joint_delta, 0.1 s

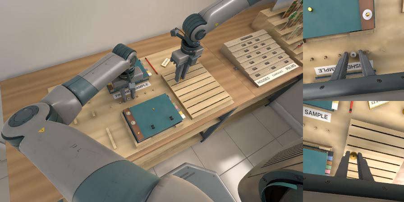R joints 98 21 -122 105 -90 60 -104, 560 -83 99, 0 0 -100, 8 -100 0, 23. L joints 66 33 -85 94 69 -84 62, 607 164 28, 0 0 -100, 0 100 0, 32. Torso joints 790. Base. Camera 190 310 695, 45 -30 -84, -47 -88 6

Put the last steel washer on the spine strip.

R500500500500500500500477 L500500500499501500499468 B500500500
